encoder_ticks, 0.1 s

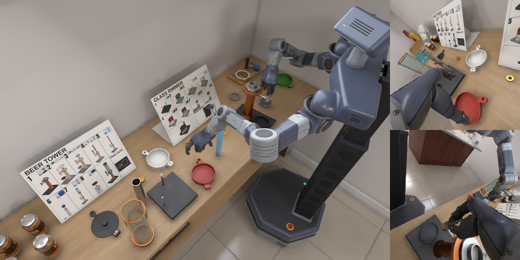R joints 40 62 -62 114 96 -96 -34, 327 -64 266, -1 -2 -100, -25 97 -1, 4, tips 14 36 124, 23 52 125, 6 56 126, -10 42 60, -22 40 54. L joints 62 98 -113 101 54 -69 102, 500 382 171, 0 0 -100, -64 -76 0, 96, tips 15 13 123, 24 -105 125, 7 -106 125, -10 -41 66, -22 -39 59. Torso joints 609. Base. Camera 133 1056 1196, 33 -56 -76, -87 -50 0
2498,2749,1341,3343,3136,951,1658,4,14,36,124,23,52,125,6,56,126,-10,42,60,-22,40,54,2756,3166,767,3193,2664,1263,3203,96,15,13,123,24,-105,125,7,-106,125,-10,-41,66,-22,-39,59,609,0,0,2048

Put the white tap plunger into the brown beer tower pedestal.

2500,2744,1336,3341,3133,953,1652,0,14,41,123,23,51,125,6,53,124,-10,42,60,-21,40,54,2756,3166,768,3192,2665,1263,3202,96,15,13,123,24,-106,124,7,-106,125,-10,-41,66,-21,-39,59,609,0,0,2048
